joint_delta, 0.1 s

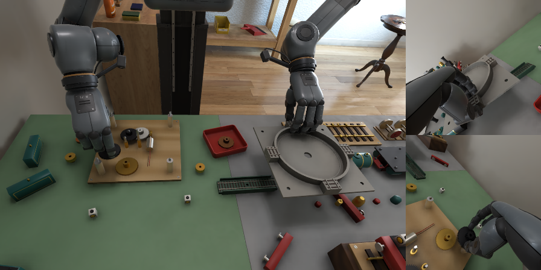R joints 3 33 -15 121 23 -75 18, 530 -239 100, 0 0 -100, 98 20 0, 14, tips 16 26 124, 25 68 125, 6 45 63, -14 43 56. L joints 44 88 -82 131 -2 -47 100, 519 227 124, 25 -1 -97, -97 7 -25, 20, tips 17 -25 123, 25 -62 125, 6 -61 124, -14 -66 122. Torso joints 687. Base. Camera 903 -113 510, -68 18 -71, 17 98 9

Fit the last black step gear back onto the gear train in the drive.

R499492484504481499511486t502511498i499490497m500500500r500500500 L497502501501491500506485t504461484i498524489m500513493r500507498
